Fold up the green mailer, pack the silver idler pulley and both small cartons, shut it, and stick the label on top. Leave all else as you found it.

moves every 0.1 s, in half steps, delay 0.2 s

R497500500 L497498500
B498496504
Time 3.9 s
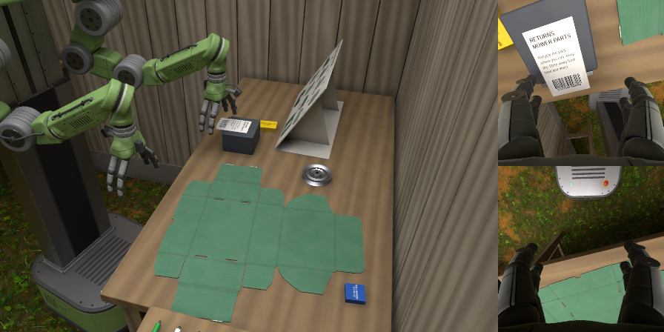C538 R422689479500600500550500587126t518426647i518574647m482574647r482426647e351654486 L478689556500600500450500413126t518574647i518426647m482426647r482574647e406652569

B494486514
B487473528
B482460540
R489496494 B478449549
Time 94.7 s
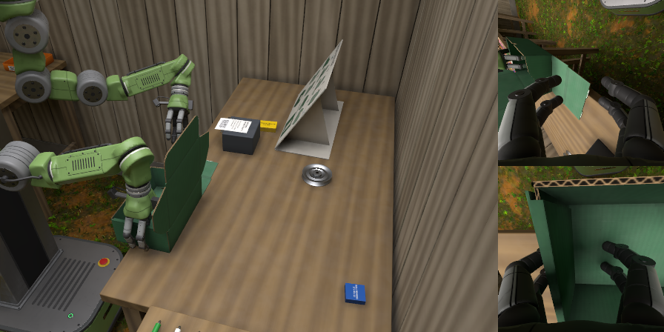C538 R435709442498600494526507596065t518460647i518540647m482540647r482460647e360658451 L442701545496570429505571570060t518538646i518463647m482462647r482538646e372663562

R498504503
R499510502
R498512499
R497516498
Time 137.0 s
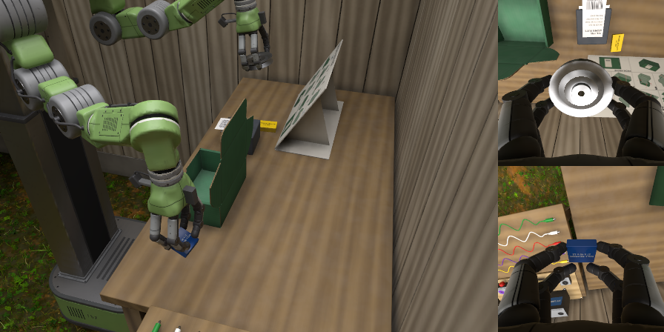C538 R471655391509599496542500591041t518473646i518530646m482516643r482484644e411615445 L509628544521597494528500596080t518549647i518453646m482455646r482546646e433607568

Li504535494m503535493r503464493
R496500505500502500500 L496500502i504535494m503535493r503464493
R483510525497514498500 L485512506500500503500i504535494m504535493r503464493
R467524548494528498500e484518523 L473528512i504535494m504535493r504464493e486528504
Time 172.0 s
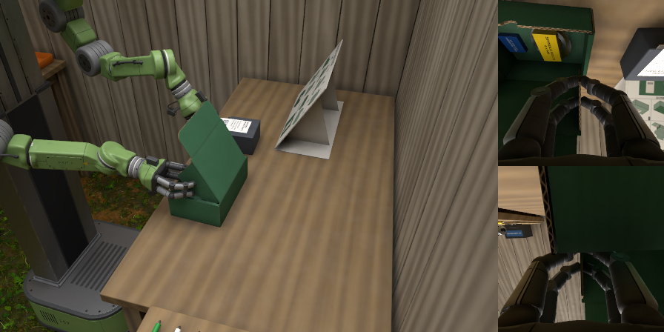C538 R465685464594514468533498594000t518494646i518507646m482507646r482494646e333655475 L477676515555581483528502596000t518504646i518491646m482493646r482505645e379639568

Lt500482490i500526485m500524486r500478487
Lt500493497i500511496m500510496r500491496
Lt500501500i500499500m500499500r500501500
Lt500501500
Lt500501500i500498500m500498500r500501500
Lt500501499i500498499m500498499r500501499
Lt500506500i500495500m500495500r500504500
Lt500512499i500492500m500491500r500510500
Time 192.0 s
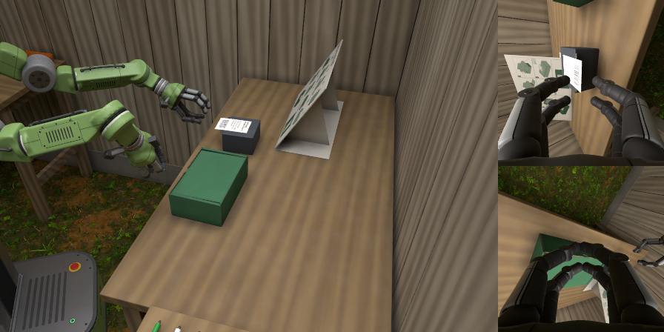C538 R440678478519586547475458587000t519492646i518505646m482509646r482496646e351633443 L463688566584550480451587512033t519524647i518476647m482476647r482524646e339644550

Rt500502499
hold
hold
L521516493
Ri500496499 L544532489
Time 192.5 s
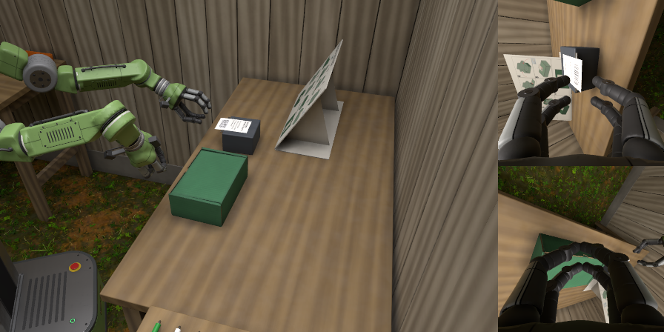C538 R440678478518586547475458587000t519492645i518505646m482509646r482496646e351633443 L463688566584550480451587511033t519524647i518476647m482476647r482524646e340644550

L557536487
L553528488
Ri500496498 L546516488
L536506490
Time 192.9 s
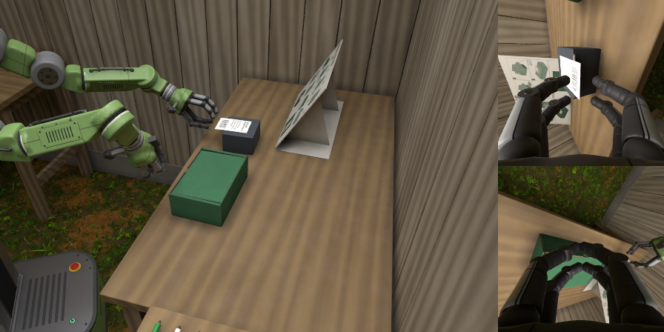C538 R440678478518586547475458587000t519492646i518505646m482509646r482496646e352633443 L472694564584550480451587512033t519524647i518476647m482476647r482524646e351640552

L519500492
hold
L497498500
Lt500497500i500503500m500503500r500498500
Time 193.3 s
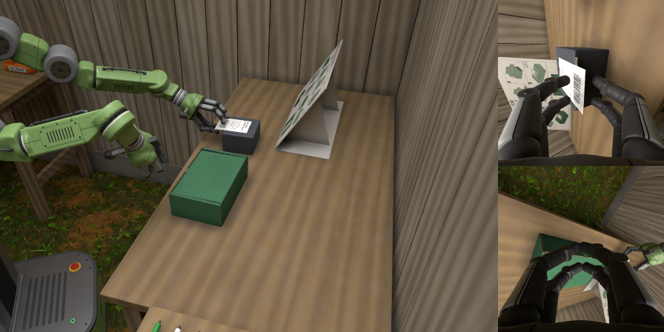C538 R440678478518586547475458587000t519492646i518505646m482509646r482496646e351633443 L479696562584550480451587512033t519524647i518476647m482476647r482524646e357637553

Lt500495500i500505500m500505500r500495500
Lt500495500i500505500m500505500
Lt500495500i500505500m500505500r500495500
Rr500503498 Lt500495500i500505500m500505500r500495500
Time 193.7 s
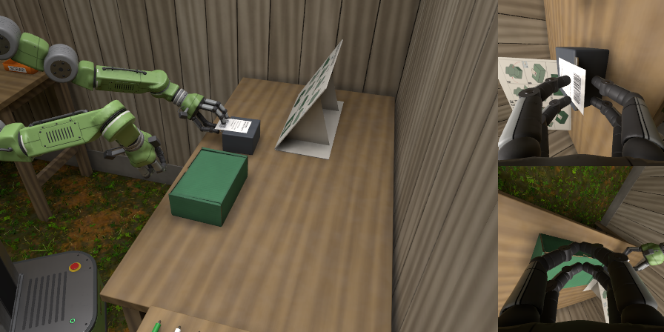C538 R440678478518586547475458587000t519492646i518505646m482509646r482496646e351633443 L479696562584550480451587512026t519521647i518479647m482478647r482522646e357636553

Lt500495500i500505500m500505500r500495500
Rm500497499r500503499 Lt500495500i500505500m500505500r500495500
Lt500495500i500505500m500506500r500495500
Rr500503499 Lt500495500i500505500m500506500r500495500
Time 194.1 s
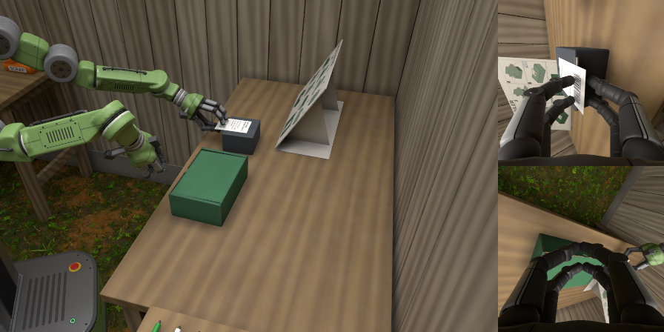C538 R440678478518586547475458587000t519492646i518505646m482508646r482495645e351633443 L479696562584550480451587511016t519516647i518483647m482483647r482517646e357636553

Lt500495500i500505500m500506500r500495500
Lt500495500i500505500m500501500r500495500
Lt500495500i500506500r500495500
Lt500496500i500500499r500495500
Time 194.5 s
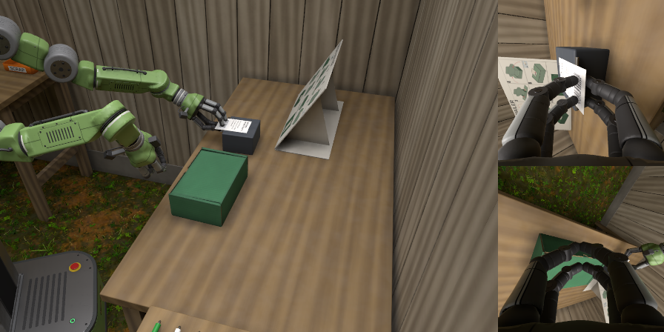C538 R440678478518586547475458587000t519492646i518505646m482509646r482495646e351633443 L479696562584550480451587512004t519509647i518489647m482489647r482511647e357636553

Lt500499499i500503498m500504498r500499499
Lt500493496i500513494m500513495r500491495
Lt500488493i500523489m500522490r500483491
Lt500484491i500527486m500525487r500478487
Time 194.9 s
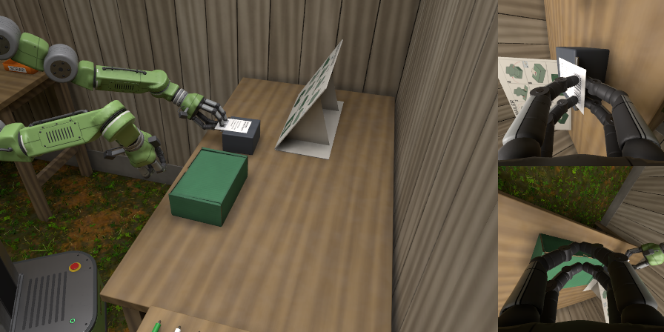C538 R440678478518586547475458587000t519492646i518505646m482509646r482495646e351633443 L479696562584550480451587511001t519506647i518489647m482489647r482507646e357636553

L498500499t500486492
L505486497501500506500r500479488
L514470496503500510500i500524487r500480489
Ri500497498 L521458493504500514500t500487493
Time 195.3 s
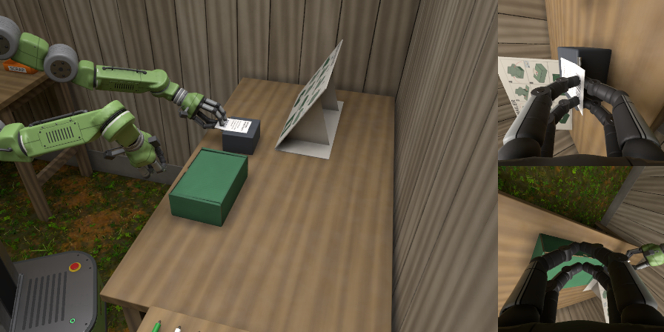C538 R440678478519586547475458587000t519492646i518505646m482509646r482495646e351633443 L479695562584550480452587511000t519504645i518492646m482492646r482504645e358636553

L523452493504500514500r500482490
L525446494503500512500
Ri500497499 L526446493503500512500
L526446493503500515500
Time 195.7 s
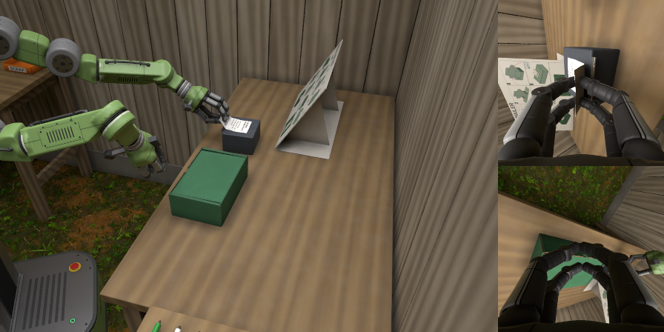C538 R440678478518586547475458587000t519492645i518505646m482509646r482495646e351633443 L483687561580557481444582513000t519503644i518493646m482493646r482503644e363629553

L526440493503500515500
L526436493504500514500
L522434492504500514500t500488494i500524486
Rr500504499 L515420494504500511500e530452498
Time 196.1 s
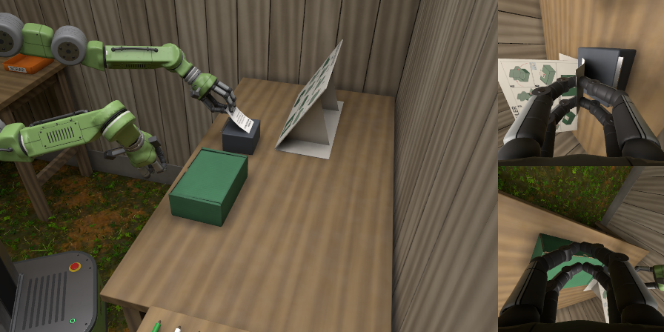C538 R440678478518586547475458587000t519492645i518505646m482509646r482495646e351633443 L489677560573565482436576515000t519503644i518492646m482493646r482503644e370618552

L508412496502500507500e517466498
Rm500496498 L501438498
L498472499499500502500
hold
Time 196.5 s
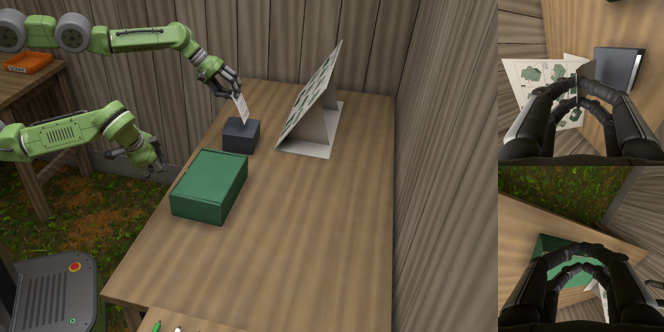C538 R440678478518586547475458587000t519492645i518505646m482509646r482496646e351633443 L492661559569570484432571517000t519503645i518493646m482493646r482503644e373610552

hold
Rr500503498
L497498500
hold
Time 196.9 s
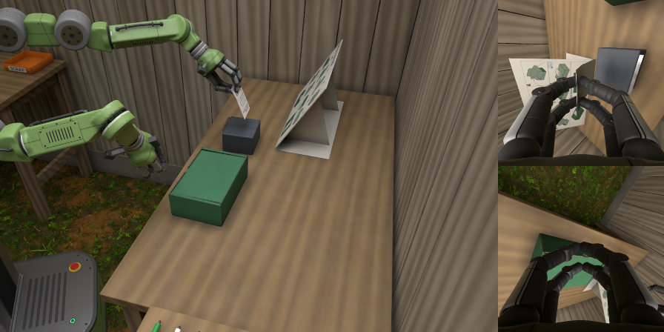C538 R440678478518586547475458587000t519492645i518505646m482509646r482496646e351633443 L492660559569571484431571516000t519503645i518493646m482493646r482503644e374610552

Ri500496499 L494496501
hold
hold
L497500500t499489494i500525485r500483491
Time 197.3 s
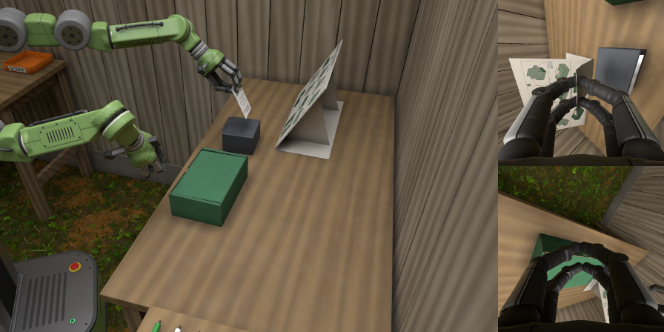C538 R440678478518586547475458587000t519492645i518505646m482508646r482496646e351633443 L492660559569571484431571516000t519503645i518493646m482493646r482503644e373610552

hold
Ri500496498m500497499 B500502498
B501506495
B501509493
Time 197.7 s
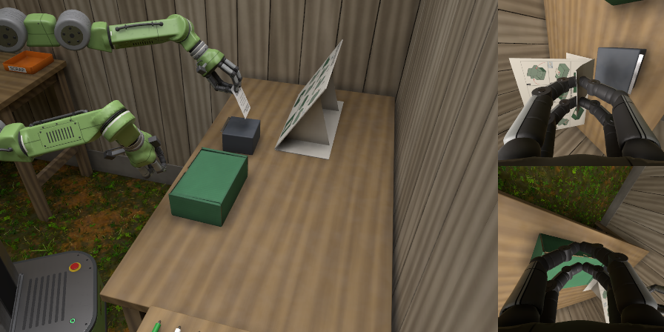C538 R440678478518586547475458587000t519492645i518505646m482508646r482496646e351633443 L492660559569571484431571516000t519503645i518493646m482493646r482503644e374610552

B501506495
hold
hold
hold
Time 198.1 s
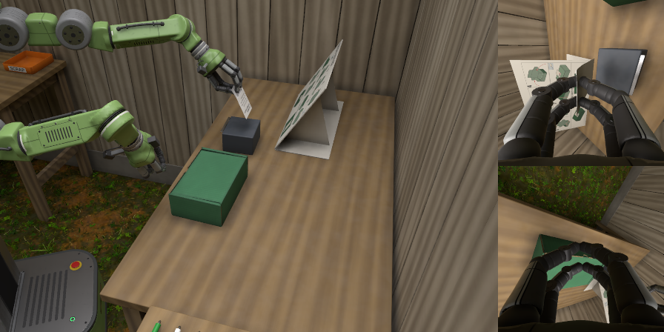C538 R439678479519586547476458588000t519492645i518505646m482509646r482496646e350633444 L493660559568571482431571517000t518503645i518493646m482493646r482503644e374610554

hold
hold
hold
hold
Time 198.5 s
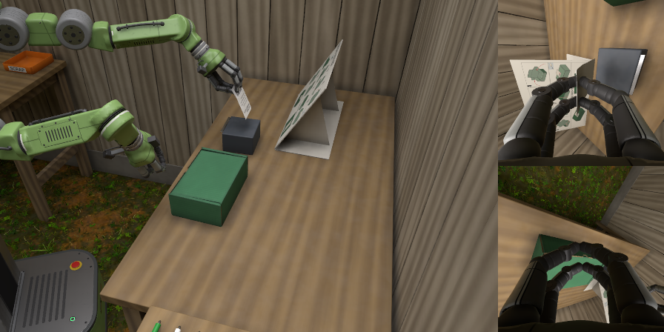C538 R439678478519586547476458587000t519492645i518505646m482509646r482496646e350633444 L493660559568571483431571517000t518503645i518493646m482493646r482503644e374610553

R503498493502514507500 L491498483
R511498480504528514500 L487498462500502503500
R514498473506534518500i500497499 L484498449
R513500474506534518500 L486496450
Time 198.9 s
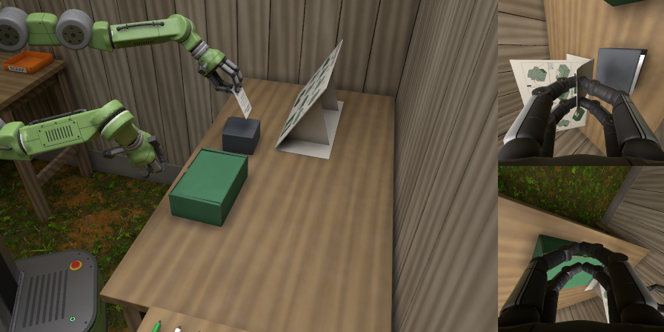C538 R440678477519586547483456588000t519492645i518505646m482509646r482496646e351633444 L492660557568571482431570517000t518503645i518493646m482493646r482503644e373611552

R512500476506534518500 L485498452500500503500
R513498477506534518500 L485498455502502504500t500489495m500523487r500484492
R513498477506534518500 L485496455
R513498477506534518500 L483500453500502503500
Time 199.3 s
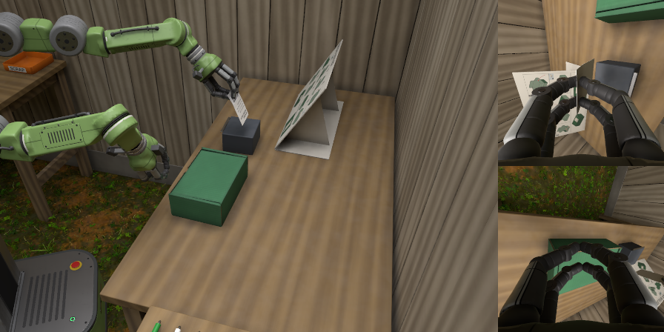C538 R443678472519587546510452587000t519492645i518505646m482509646r482496646e354631443 L490660547567572482430569518000t518503645i518493646m482493646r482503644e371613547

R512498476505534517500 L485498455
R513498474503534518500 L486496453500502503500
R512500476505534519500 L485498452
R513498477506534518500m500496499 L485498455500502503500
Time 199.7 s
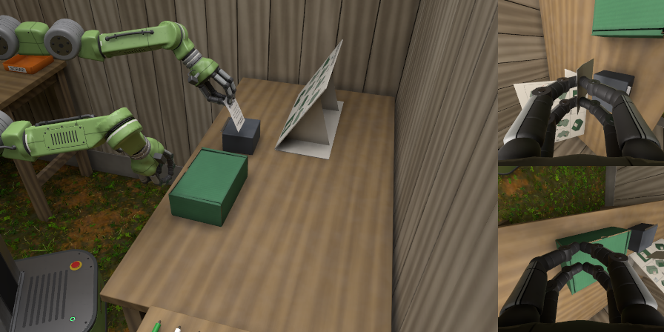C538 R446678467519587545537451579000t519492645i518505646m482509646r482496646e357629442 L487660537565574482429568519000t519503645i518493646m482493646r482503644e368614542

R513498477506534518500 L485500455500502503500
R513496477505534517500 L486496453500502503500
R513498477505534517500 L483498453500500503500
R513498477505534517500 L483498453500500503500
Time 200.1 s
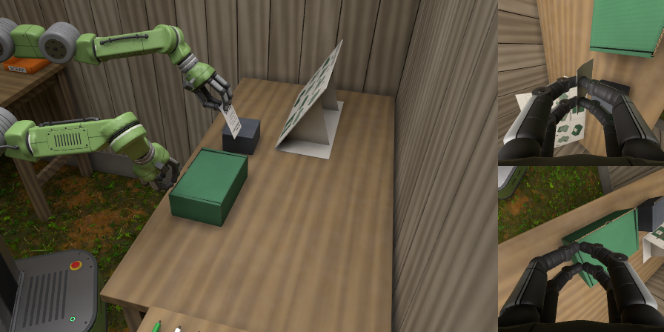C538 R449678462518588544561455565000t519492645i518505646m482508646r482495646e361626441 L484660527563575482428566521000t519503645i518493646m482493646r482503644e367615538

R513498477506534518500 L485498455500502503500
R513498477506534518500 L485496455500502503500
R513498477506534518500 L485500455502502504500
R513498477505534517500 L483500453
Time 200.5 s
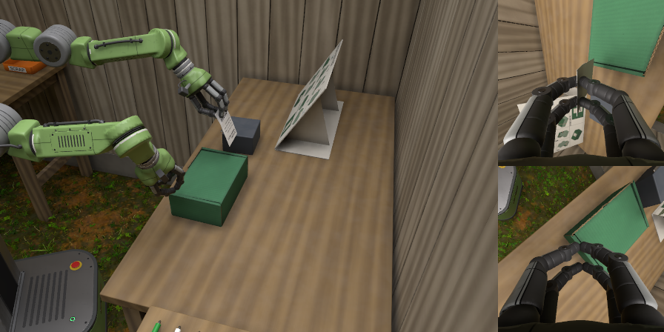C538 R453678457517588544580461546000t519492645i518505646m482508646r482495646e365624439 L482660518562576482427564522000t519503645i518493646m482493646r482503644e366615534

R513498477505534517500 L485496455500502503500i500526484
R512498476505534519500 L485498455
R512498476505534519500 L485496455500502503500
R512498479505534517500 L485500455
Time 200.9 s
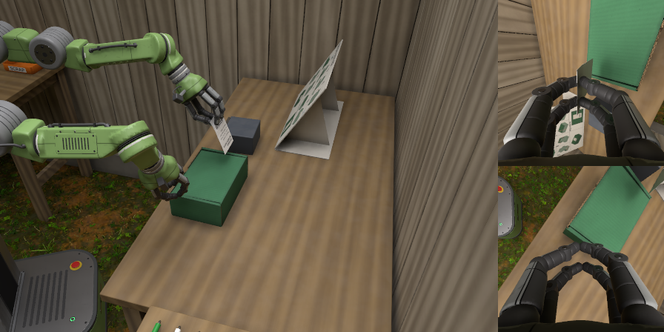C538 R456678452517589543593471524000t519492645i518505646m482508646r482495646e369621437 L479660508560578482425562523000t519503645i518493646m482493646r482503644e365615530

R512498479505534517500 L485498455500502503500
R513498477506534518500 L485498455500500503500
R513498477506534518500e526492487 L485496455500500503500
R513498477505534517500i500496498 L485498455500502503500
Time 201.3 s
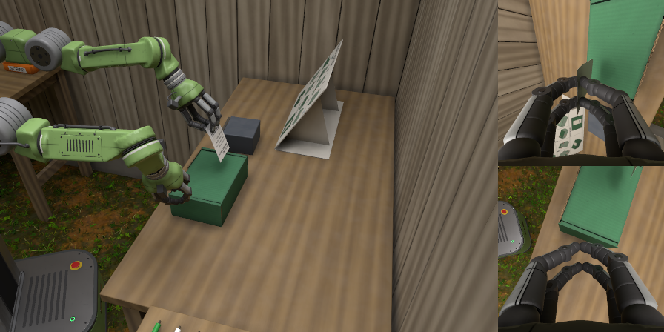C538 R459678447515589543599484499000t519492645i518505646m482508646r482495646e374618435 L477660498558579481424561524000t519503645i518493646m482493646r482503644e364614525

R513498477505534517500 L485498455500502503500
R512496479505532517500 L484498459500502503500
R506498487504520511500 L487498474
R500496497500508503500
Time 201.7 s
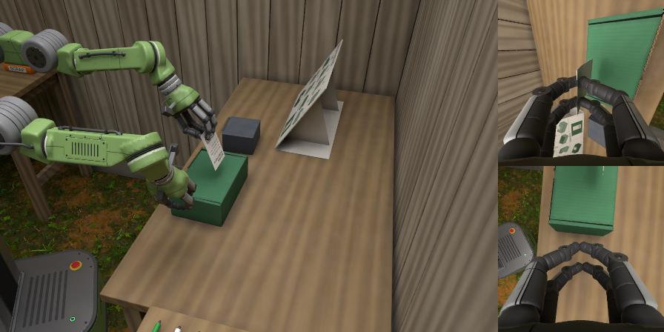C538 R462679442514589543597497475000t519492645i518505646m482508646r482495646e378616432 L474660489556581481423559525000t519503645i518493646m482493646r482503644e364613521

hold
L498498503
Re506520499
R497500500500500500500
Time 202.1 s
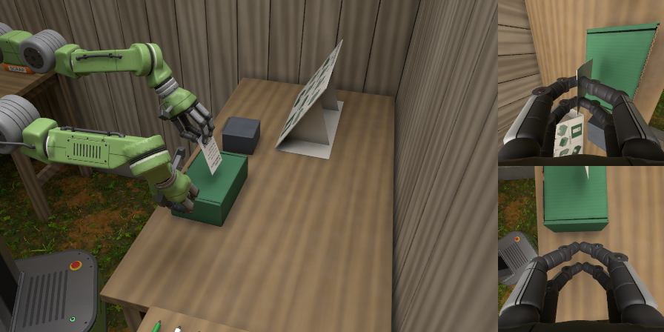C538 R463678441514589543595500469000t519492645i518505646m482508646r482495646e378615432 L473660486556581481423559525000t519503645i518493646m482493646r482503644e364613521

R501502508m500497498e507514501 L499514502500500497500e503496500
R510500523 L498540503499500494500
R515500535 L492556507498500493500
R517500539i500497499 L484554510497500490500
